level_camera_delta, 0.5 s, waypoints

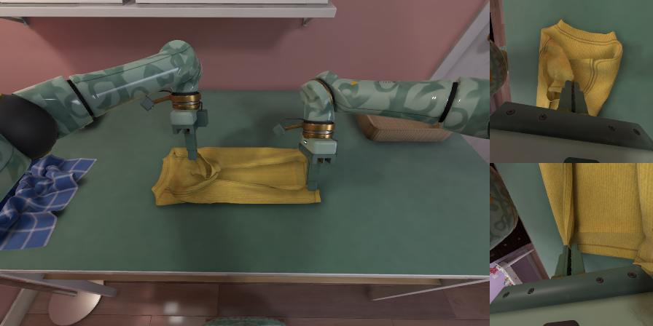R 162 421 265, 0 84 -54, -1 54 84, 4. L -135 399 345, 0 91 -42, -1 42 91, 3. Base. Head 0 52. Camera 456, 0 78 62, 100 0 0

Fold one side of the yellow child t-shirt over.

R500506509490500500502 L500510513492500500502 B500500500
